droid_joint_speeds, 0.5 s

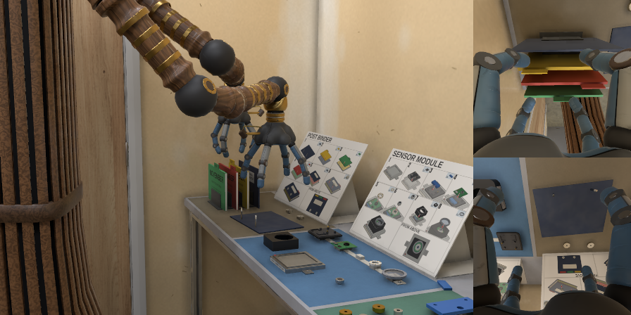R joints 2 36 -62 78 32 -96 -4, 604 124 169, 0 0 -100, 47 88 0, 195, tips 0 -110 179, 109 0 179, 0 109 179, -109 0 179. L joints -32 58 110 110 -53 -85 65, 484 482 203, 0 0 -100, 87 -48 0, 117, tips 0 73 179, 63 0 179, 0 -63 179, -63 0 179. Torso joints 682. Base. Camera 419 -1686 525, 3 99 -16, 100 -3 0

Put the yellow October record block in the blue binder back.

[-0.33, -0.06, 0.25, -0.28, -0.13, 0.16, 0.94, 0.00, 0.000, 0.000, 0.000, 0.000, 0.000, 0.000, 0.000, 0.000, 0.000, 0.000, 0.000, 0.000, 0.07, 0.21, 0.14, -0.01, -0.12, 0.21, 0.84, 0.62, 0.000, -0.039, 0.000, -0.038, 0.000, 0.000, 0.000, 0.038, 0.000, 0.038, 0.000, 0.000, 0.001, 0.000, 0.000, 0.000]
